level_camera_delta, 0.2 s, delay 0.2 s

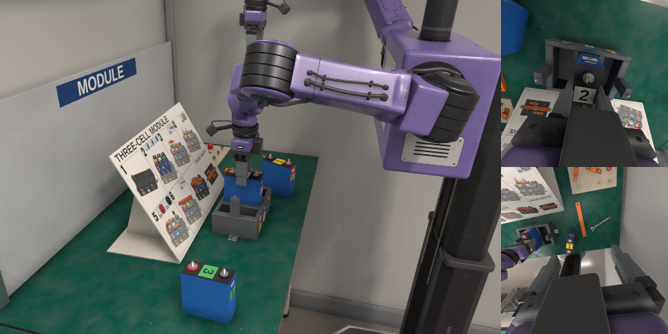R 19 225 1256, 0 100 0, 21 0 98, 94. L -4 502 970, 0 100 0, -24 0 -97, 40. Base. Camera 1435, 1 44 90, 100 -3 0

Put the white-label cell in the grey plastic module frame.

R500500500 L501525500500500500490 B500500500
